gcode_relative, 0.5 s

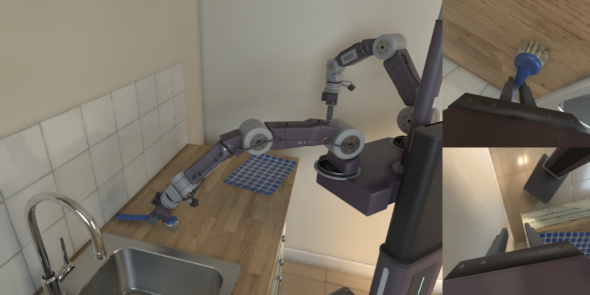R 455 -153 200, 0 -1 -100, -70 71 0, 44. L 344 756 30, 55 32 -77, -75 59 -29, 17. Camera -604 945 744, 81 -40 -43, -45 -89 -1

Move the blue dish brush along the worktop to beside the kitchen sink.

T1 G91 G1 X-0.2 Y-0.4 Z0.0
T2 G91 G1 X-74.7 Y-52.5 Z20.4 A-0.1 B-0.3 C-4.4 S1.0
